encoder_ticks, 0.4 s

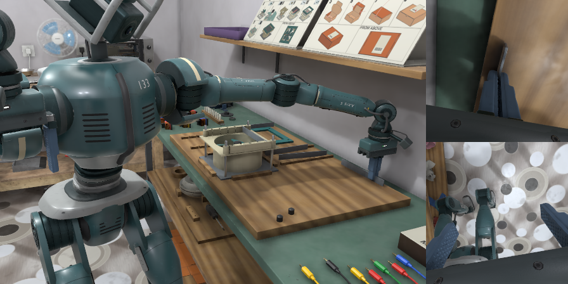R joints 113 68 -75 126 -60 113 -114, 300 -268 1099, 0 0 -100, 0 -100 0, 110. L joints 80 74 -95 37 -81 80 -55, 369 721 847, -1 0 -100, -30 -96 0, 2. Torso joints 350. Base. Camera 899 -363 1333, -73 60 -33, 63 78 1
3335,2822,1192,3484,1369,3331,746,110,2962,2895,970,2470,1128,2956,1419,2,350,0,0,2048

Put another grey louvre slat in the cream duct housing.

3335,2822,1192,3484,1369,3331,746,110,3013,2994,986,2746,1060,2983,1565,0,350,0,0,2048
